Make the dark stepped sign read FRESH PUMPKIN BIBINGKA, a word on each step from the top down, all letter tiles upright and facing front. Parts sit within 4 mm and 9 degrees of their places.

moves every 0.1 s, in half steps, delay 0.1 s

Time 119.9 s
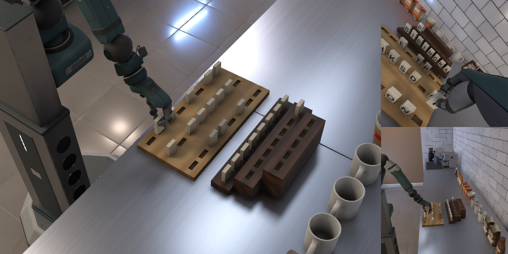C549 R473775497497600496581500441007t515536625i524558626m506558625e411650547

hold
hold
R499500498
hold
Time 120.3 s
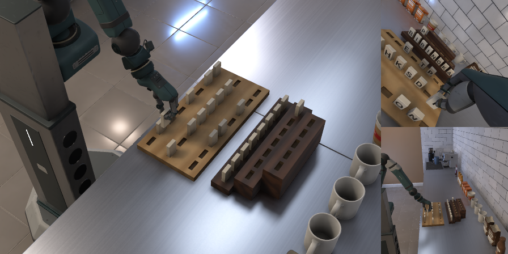C549 R476775501497600495581500441007t515536625i524558626m506558625e414650551

hold
hold
R508500494
R521500489
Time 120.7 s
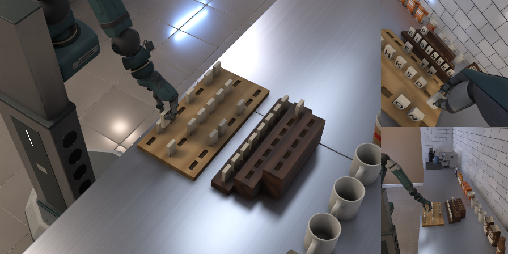C549 R477775502497600495581500441007t515536625i524558626m506558625e414651551

R539498479502500499500
R556498468501500497500
R575496460501500497500
R585494454501500497500
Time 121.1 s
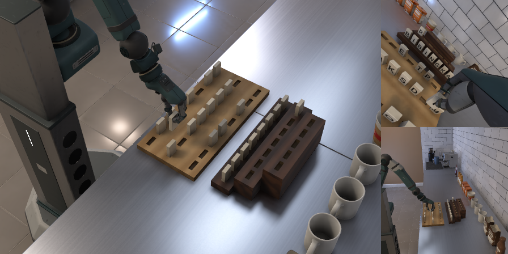C549 R486775496498600496581499441007t515536625i524558626m506558625e421654546

R590494452501500497500
R590494452500500496500
R590494452
R590492452500500496500
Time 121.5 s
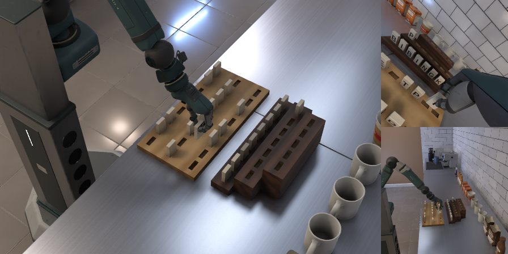C549 R503774488499600497581499441007t515536625i524558626m506558625e429659541

R590494452
R590496450
R588498451500500496500
R587502453
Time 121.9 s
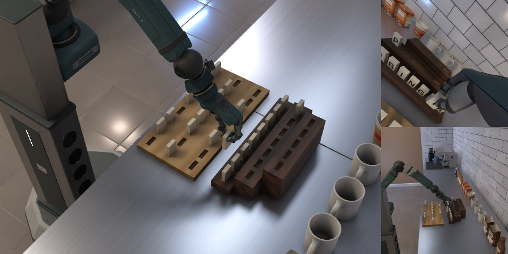C549 R522772477501600498581499441007t515536625i524558626m506558625e439668535

R578508459
R562514466
R539516479
R518516490
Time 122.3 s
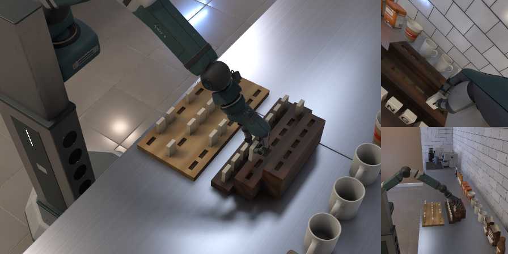C549 R538774468502600499581498441007t515536625i524558626m506558625e449681529

R506514498
R500512500499500498500
R500506500
hold
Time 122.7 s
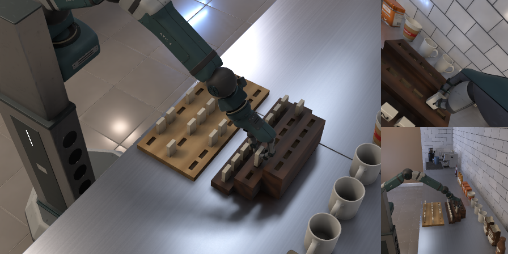C549 R541777467503600498581497441007t515536625i524558626m506558625e451684528

hold
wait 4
R500502500t501516495i498490496m500492497
R500504500
R500506500
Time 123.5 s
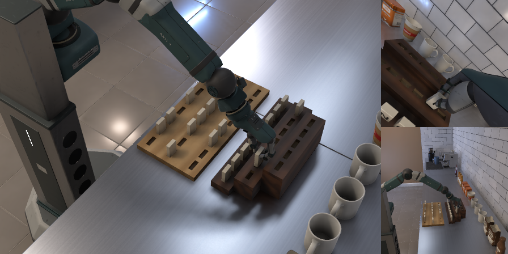C549 R541778467503600498581497441007t515536625i524558626m506558626e451684528

R500508500
R500512500
R500512500
R500508500
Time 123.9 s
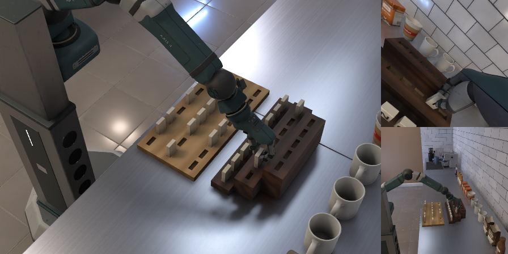C549 R541779467503600498581497441007t515536625i524557625m506558626e451685527

hold
hold
hold
hold
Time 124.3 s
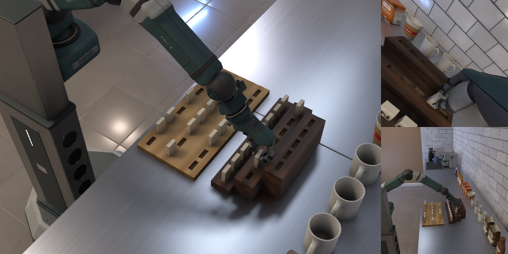C549 R541780467503600498581497441007t515536625i524557625m506558626e451686527

R501504502t501509497i499496498m500496498
R501508502t501500500i500499500m500499500
Rt500498500i500502500m500502500
R500502500t500496500i500504500m500504500
Rt500490499i500510499m500511499
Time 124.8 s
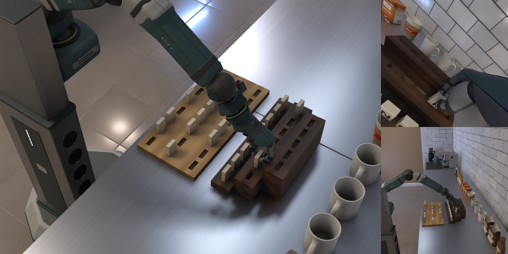C549 R541781467503600498581497441010t515534625i524558626m506559626e452686527

Rt500491499i500509500m500509500
Rt500495499i500506500m500505500
R500494500i500501500
R502484499t500501500
